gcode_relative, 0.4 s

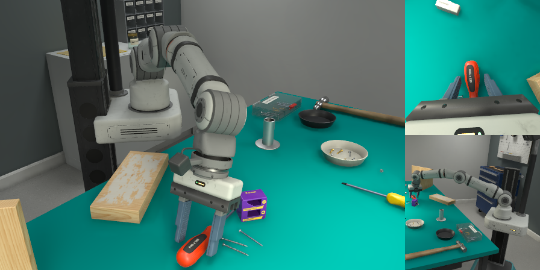R 148 -798 30, -21 -27 -94, -78 62 0, 54. Camera 100 -1285 457, 11 90 -42, 99 -12 0

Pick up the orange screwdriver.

G91 G1 X-2.2 Y-2.1 Z-9.3 A-0.2 B0.1 C0.1 S41.8
